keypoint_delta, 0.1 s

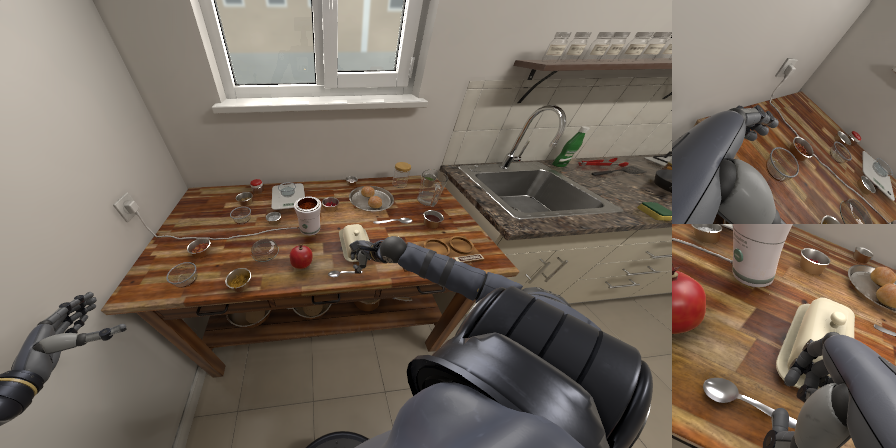R 61 629 505, -34 94 -4, -14 0 99, 14, tips 17 26 106, 17 66 107, 6 44 74, -10 41 66, -21 39 59. L -497 461 242, 47 32 82, 87 -1 -50, 96, tips 15 23 117, 21 -117 117, 4 -117 118, -13 -118 115, -27 -112 97. Base. Head -37 41. Camera 682, 0 66 75, 100 0 0

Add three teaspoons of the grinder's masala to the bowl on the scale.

R501500500500499495498499504t500500500i500502501m501500501r500500500l500500501 L500500500t499500500i500499499m500500500r500500500l499498498 B500500500
